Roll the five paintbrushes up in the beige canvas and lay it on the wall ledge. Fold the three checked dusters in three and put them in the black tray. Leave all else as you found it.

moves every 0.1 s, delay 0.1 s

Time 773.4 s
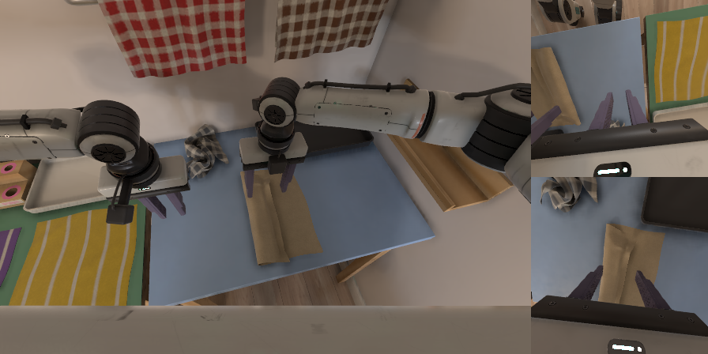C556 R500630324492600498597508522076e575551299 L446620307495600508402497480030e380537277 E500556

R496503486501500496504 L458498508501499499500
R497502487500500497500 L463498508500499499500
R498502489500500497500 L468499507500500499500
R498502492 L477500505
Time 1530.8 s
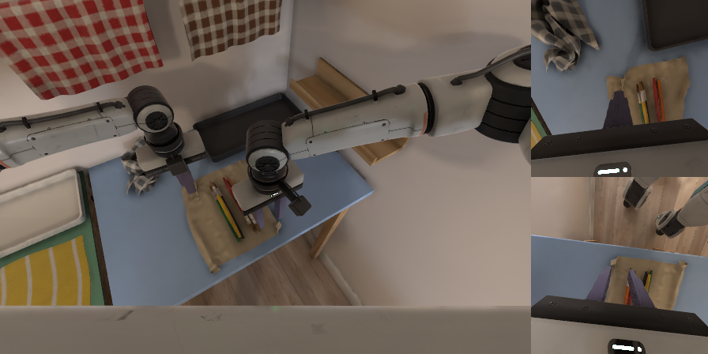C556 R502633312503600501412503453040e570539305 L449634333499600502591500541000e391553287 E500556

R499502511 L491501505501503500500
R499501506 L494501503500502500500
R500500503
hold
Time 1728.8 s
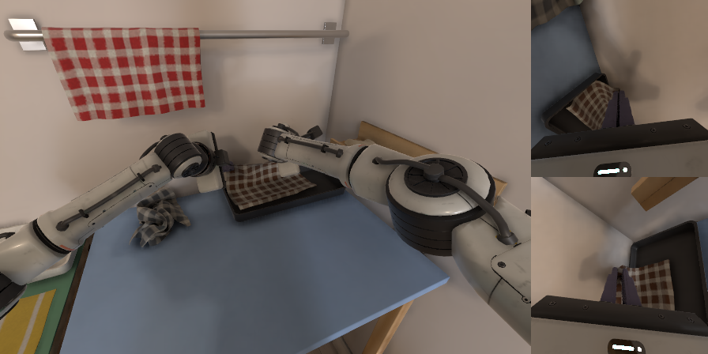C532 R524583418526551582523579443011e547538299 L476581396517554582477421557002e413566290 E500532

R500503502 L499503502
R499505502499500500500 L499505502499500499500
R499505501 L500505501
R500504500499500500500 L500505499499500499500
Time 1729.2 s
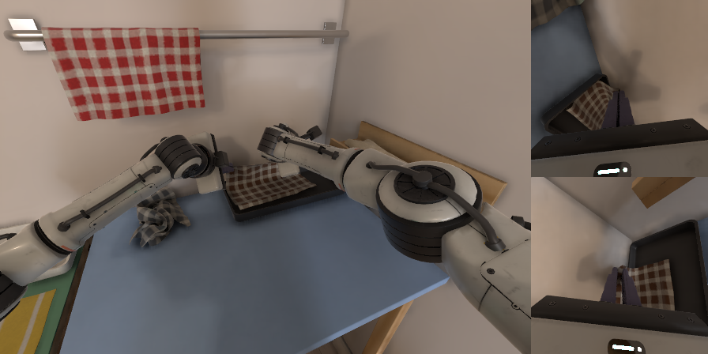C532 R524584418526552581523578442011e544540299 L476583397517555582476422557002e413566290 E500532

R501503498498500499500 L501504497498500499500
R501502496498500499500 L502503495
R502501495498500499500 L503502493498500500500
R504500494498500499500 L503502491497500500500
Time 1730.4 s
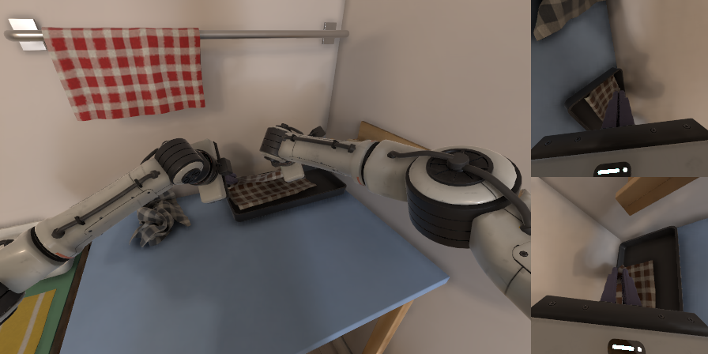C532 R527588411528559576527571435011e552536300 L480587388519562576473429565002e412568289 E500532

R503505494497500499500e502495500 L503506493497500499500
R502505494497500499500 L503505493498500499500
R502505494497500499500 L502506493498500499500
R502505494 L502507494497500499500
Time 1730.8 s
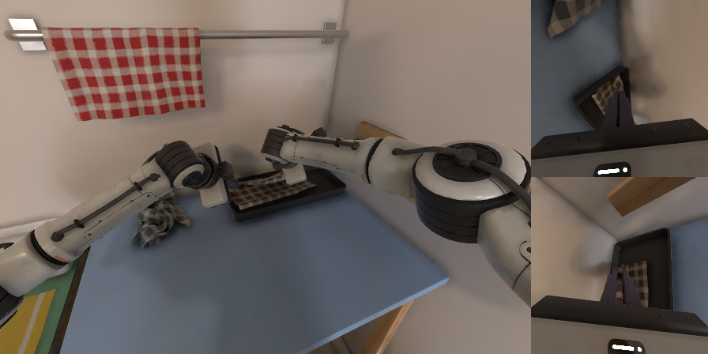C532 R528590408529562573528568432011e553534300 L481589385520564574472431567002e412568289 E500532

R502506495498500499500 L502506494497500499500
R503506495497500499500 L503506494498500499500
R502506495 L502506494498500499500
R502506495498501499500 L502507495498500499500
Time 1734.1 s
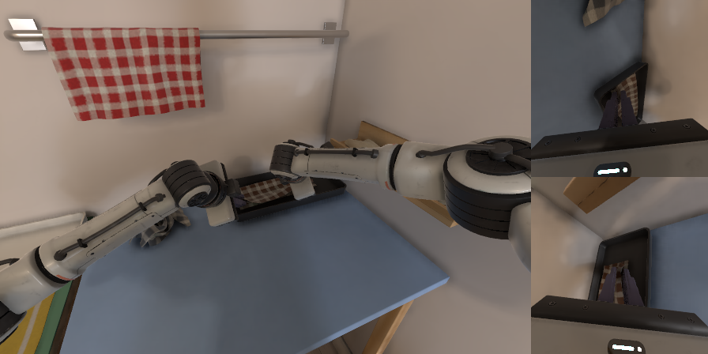C532 R533597401530564571529564429015e562533301 L485597377522568570471436571013e412573287 E500532

R499499501500500500500 L499498502
R499499502501500500510 L500498502500500500504
L499499502
R500499501 L499499502
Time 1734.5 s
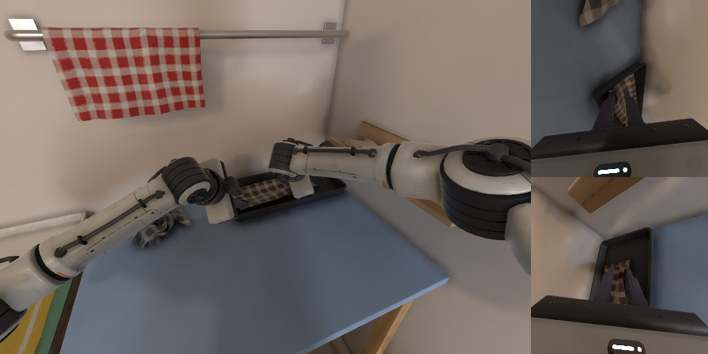C532 R532597402530564571529564429025e561533301 L485596378522568570471436571022e412572287 E500532

R500498500 L499498501
L500498499
R500498498 L500498498
R500498497 L500498497
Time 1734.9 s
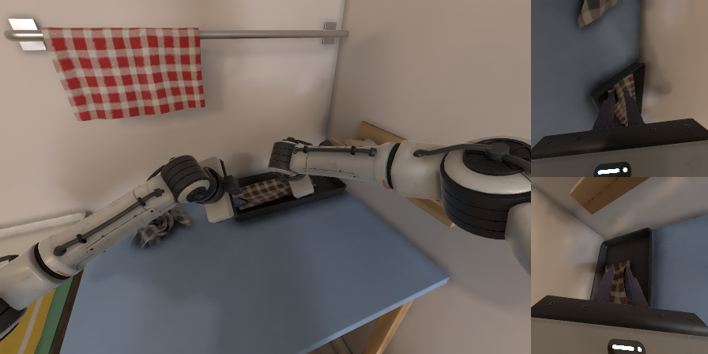C532 R532596402530564571529564429025e561533301 L485596378522568570471436571022e412572288 E500532

R500497496 L500497496
R500497495 L500497496
R500497496 L500497496
R500497496 L500497495
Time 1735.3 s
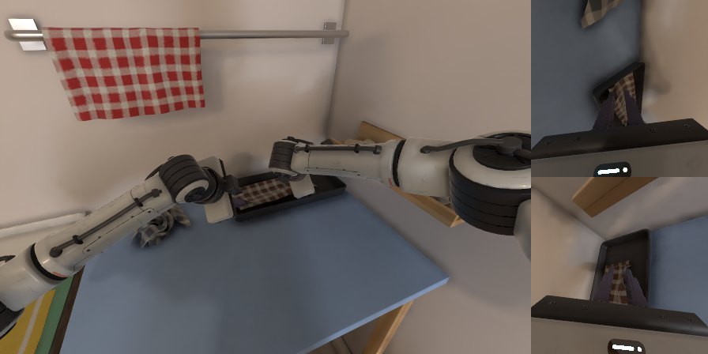C532 R532595400529564571529565429025e563532301 L485594377522568570471436571022e412572287 E500532

R500496495 L500496495
R500495494 L500495494
R500494493 L501494493
R500492492 L501492492e497495501
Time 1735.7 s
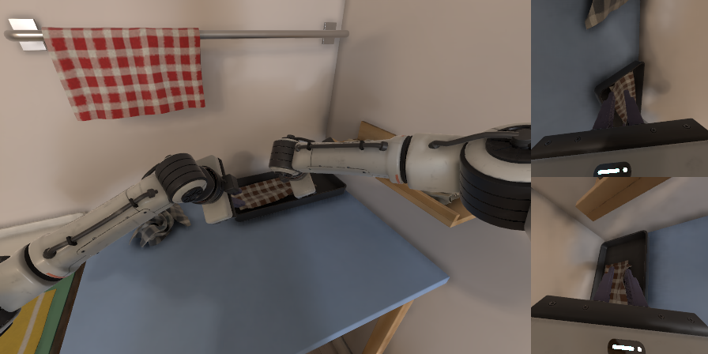C532 R532593398529564571529565429025e564530300 L485592374522568570471436571022e411572287 E500532

R500491491 L500491492e496494501
R499491491e503489498 L501490491
R500491492 L501491492
R500492493 L500492493
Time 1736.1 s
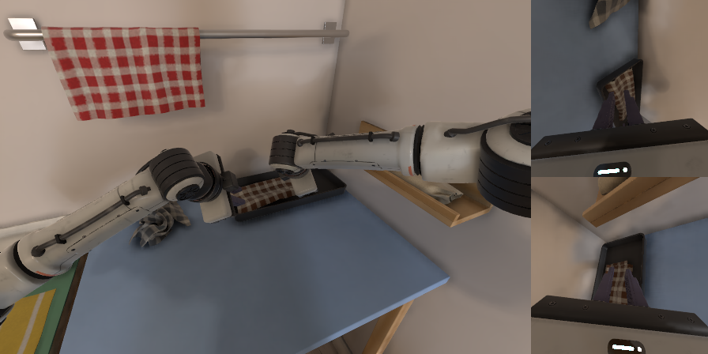C532 R532590394529564571529565430025e567525299 L485589371522568570471436571022e410570287 E500532

R500495495 L500495495
R500497497 L500497497
R500499499
hold
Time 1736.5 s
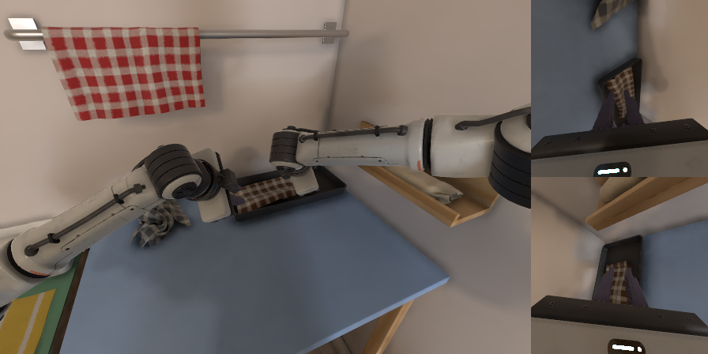C532 R532587392529564571529565429025e568523299 L485586368522568570471436571022e409569287 E500532

hold
R499498498501500501500 L499498500501500500500
R499496496502501502503 L498496500503500501503
R498491493505501503500 L497492500506501503500
R497488490508501504505 L496488500508501504506
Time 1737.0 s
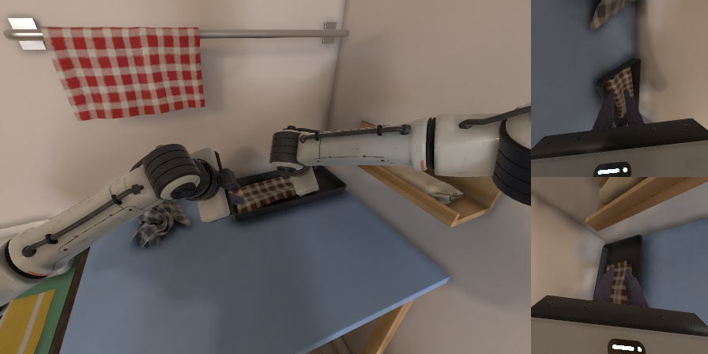C532 R532586391529564571528566430025e569522299 L485586368522567571471435570022e409569287 E500532

R497485487510501505500 L494485499510501505500
R497483486512501506507 L493484499512501506509
R496482485512502506500 L493483500512501507500
R495483485512502506500e505490496 L494483500512501506503
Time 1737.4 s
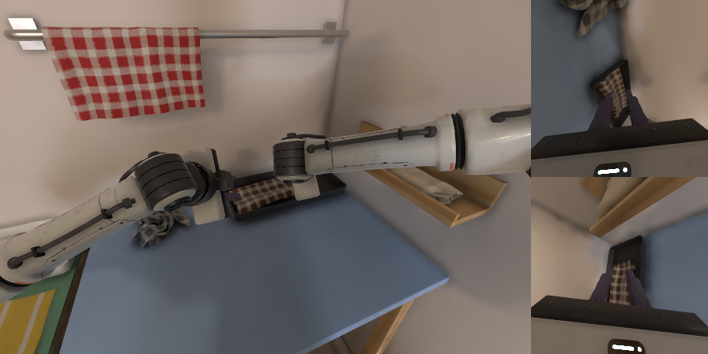C532 R530579386525554580521578441032e575518297 L482579368518556581478422559031e405568286 E500532

R495482485512502506500 L493482500512501506500
R496482485511502506505 L492483499512502506503
R497482485511502506500 L493483500512502506500
R496483485512502505500 L493483500512501506503
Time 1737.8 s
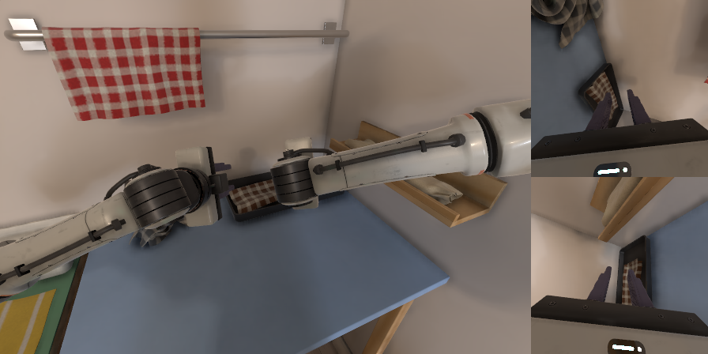C532 R528572379523541588512589456037e578515295 L479571368515542589487411544037e402567284 E500532

R496485487511502505500 L494485500510501506500
R497487489509501504500 L495488500509501505500
R498490492506501503500 L496490500507501503500
R499494495504501502503 L497495500504500502500
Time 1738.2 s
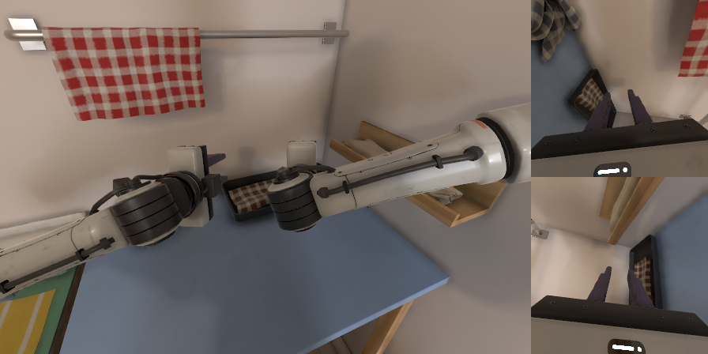C532 R527565373522528593504596471037e578514295 L477565368514529595496404529040e399567282 E500532

L499498500
hold
hold
hold
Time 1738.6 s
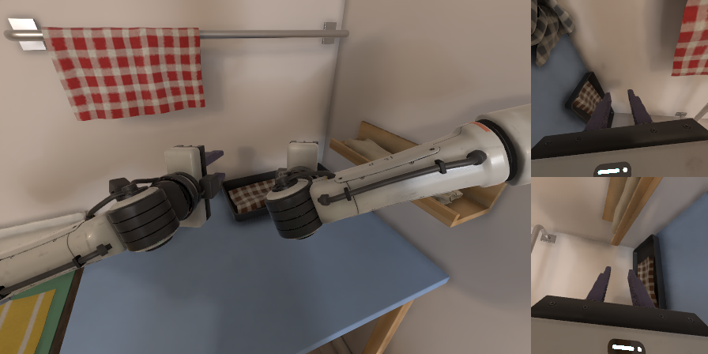C532 R526563372523525594501597474040e578514295 L476563368513525596498403526040e398567281 E500532

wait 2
B499500504
B495500517
B490500534
R498499499 L498499499 B486499550
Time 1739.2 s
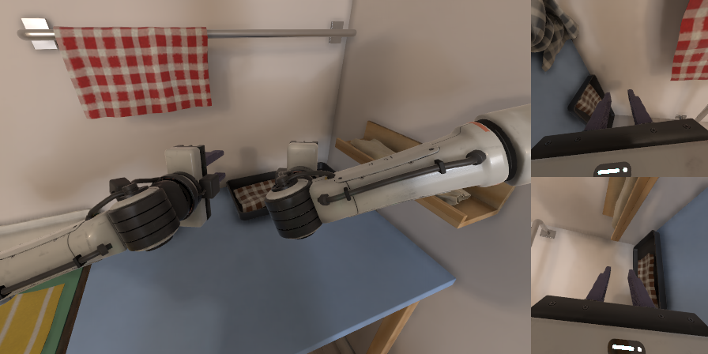C532 R524563371521525594502596474040e578514295 L474563367512526596497403526040e398567281 E500532

B483499559
R499500500 L499500500 B482499563
B483499560
B486499551
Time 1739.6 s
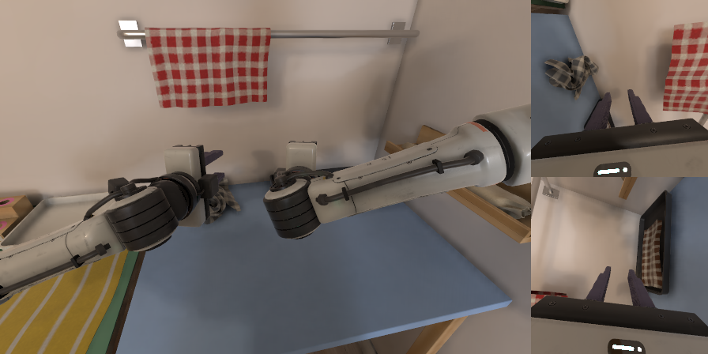C532 R520566369521525595502597474040e576518293 L470566365511525596497403526040e396570280 E500532

L501500500 B490500538
B494500521
R501500500 L501500501
R502500500 L502500501
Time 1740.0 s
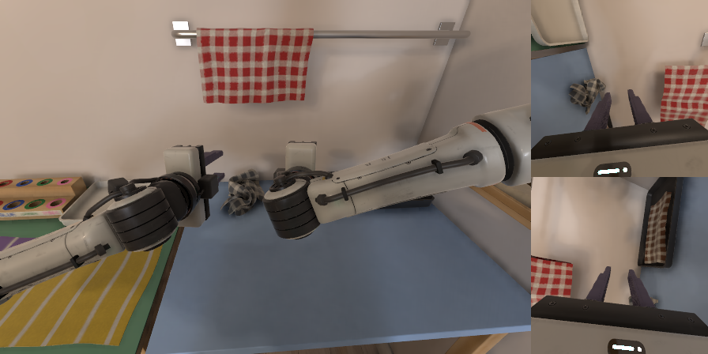C532 R523562373523525594502597474040e574513296 L472562369514525596498403526040e394566282 E500532

hold
hold
R500500500
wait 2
R499499501502500500500 L500499501502500500500
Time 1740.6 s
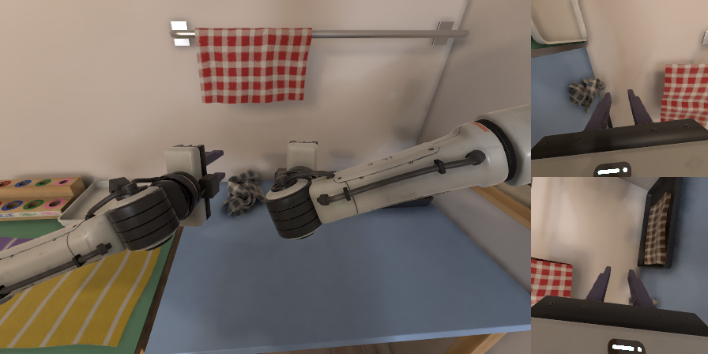C532 R523562373523525594502597474040e574513296 L473562369514525596498403526040e395566282 E500532

R499497502504500500500 L499497502504500500500
R498495504507500501500 L498495504507500501500
R498493506510500501500 L498493506510500501500
R498491507512500501500 L498491508512500501500
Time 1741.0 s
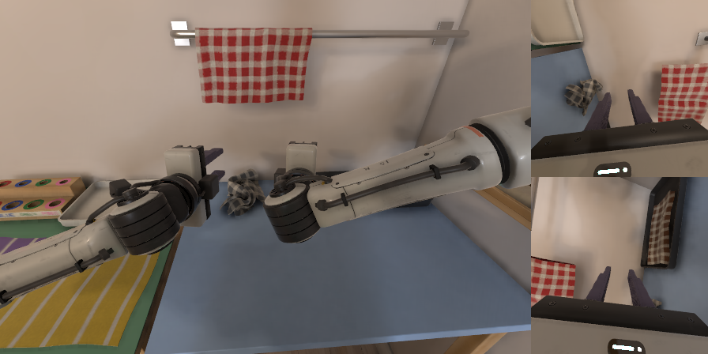C532 R523561374523519595501598480040e573514296 L472561370514520597498402520040e394567282 E500532

R497489508514500501500 L497490509514500501500
R496489509515500501500 L497489509515500501500
R497489509515500501500 L497490509515500501500
R497489508515500501500e486508504 L498489509515500501500
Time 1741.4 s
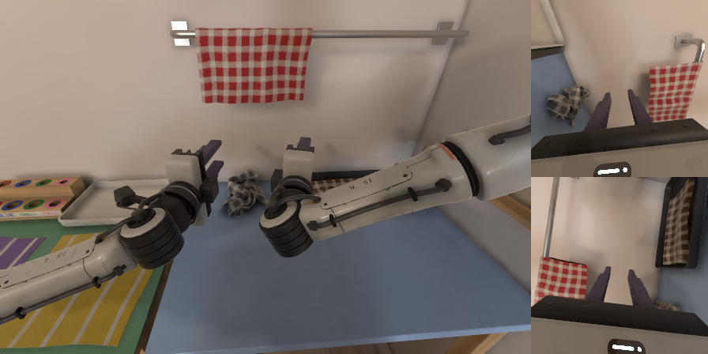C532 R521557377523500597499600500040e569518298 L471557374513500599500400500040e394571279 E500532

R497489508515500501500 L498489509515500501500
R496489508515500500500 L497489509515500501500
R496490509515500500500e491518504 L497489509515500501500
R496489509515499501500e495522504 L497489509515500501500
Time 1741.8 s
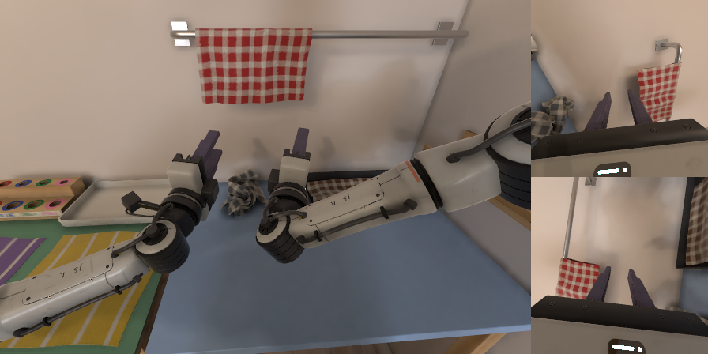C532 R520552381523478595498597523040e563523300 L470552378513478597502403477040e395576277 E500532

R497489508514500501500e495525504 L497489509515500501500
R497489508515500501500e494526503 L498489508515500501500
R497489508515499501500e491526503 L498490508515500501500
R497489508515499501500e491526501 L498490509515500501500e506500503
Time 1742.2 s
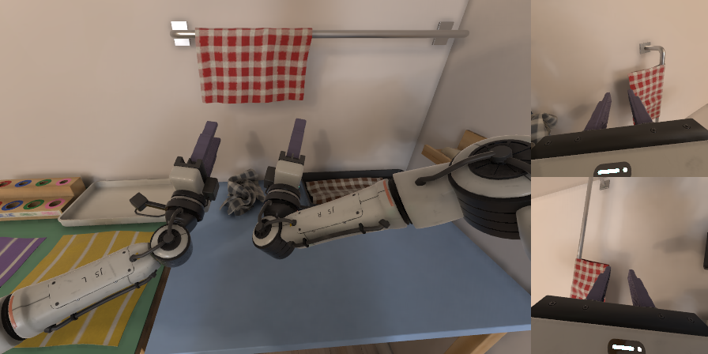C532 R518547385523457587497589544040e560534302 L469547382514457589503410456040e399579278 E500532

R496489508514500501500e489526500 L497489508515500501500e511498510
R497491508513500500500e489525499 L497490508514500501500e512498510
R497492506511499500500e488521499 L499491507511500501500
R498495504508499501500e491517498 L499494504508500501500
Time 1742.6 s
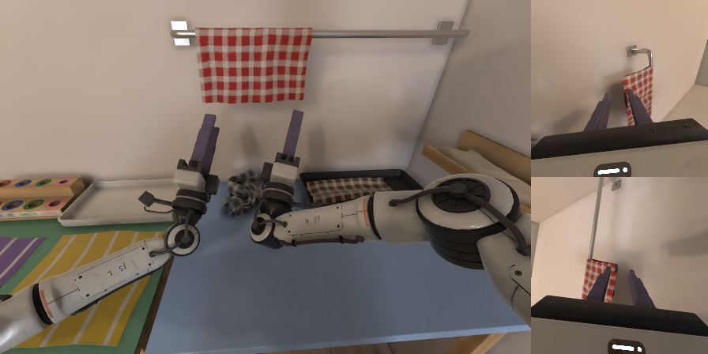C532 R517542388524440576495578563040e556545302 L468543386515438577504423437040e404579281 E500532

R499497502504500500500e496512499 L499497502505500501500
R500498501502500500500 L500498501
hold
hold
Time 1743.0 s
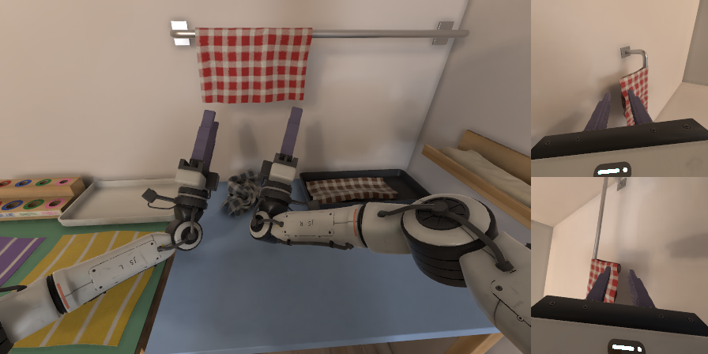C532 R517540390524434571495572569040e553550301 L468541387516432572505428431040e406578283 E500532

hold
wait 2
R500499501 L499499501
R500498502 L499498502
R500496503 L498496503
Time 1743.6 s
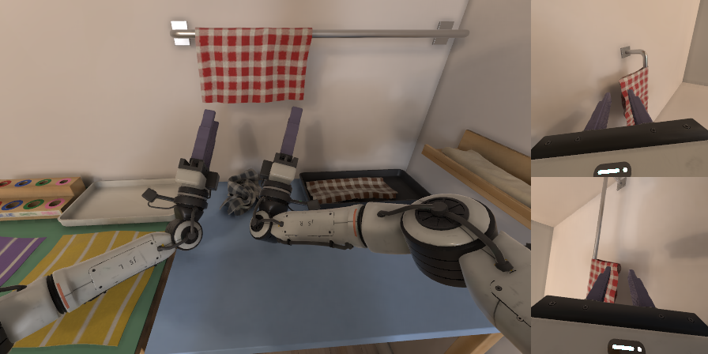C532 R516540390524434571495572569040e553550301 L468541387516432572505428431040e406578284 E500532

R501495504 L499495504
R501494505500500499500 L498494505
R501493506 L498493506500500499500
R501493506 L497492506
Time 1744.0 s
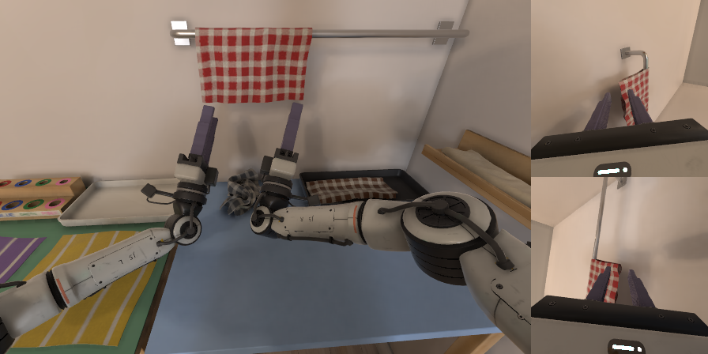C532 R517538392524434571495572569040e553549301 L467539389516432572505428431040e406577284 E500532

R500493505 L498493505
R499493504 L499494503
R500493503 L500494502
R500493501 L500494501
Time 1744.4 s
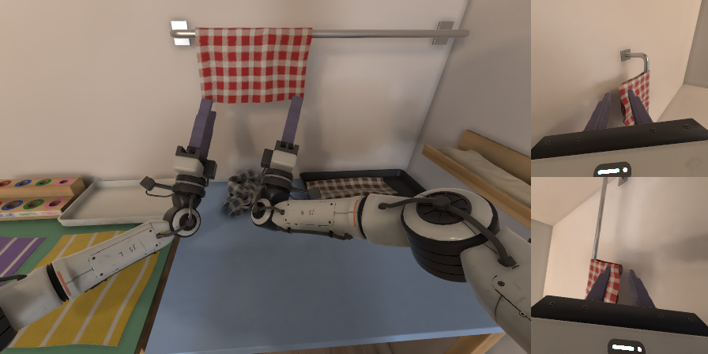C532 R517535394524433571495572569040e552548301 L466535391515432572505428431040e407575285 E500532

R500494500 L500494500
R500494500 L499494500
R500494501 L499495501
R500494501 L500495501
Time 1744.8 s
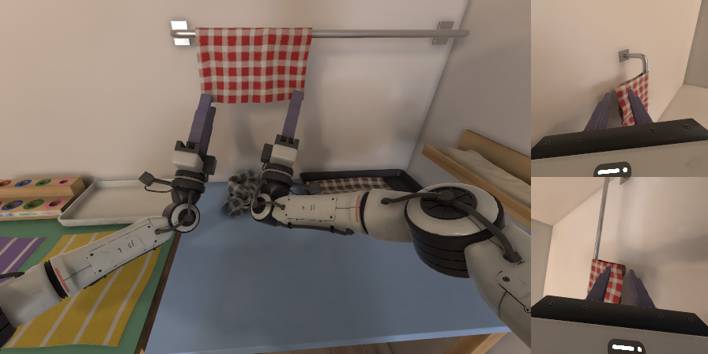C532 R517532394524433571495572569040e553546302 L466533391515432572505428431040e407575286 E500532

R500494500 L500495500
R500494500 L500495500
R500494501 L500496501
R500495501 L500497501
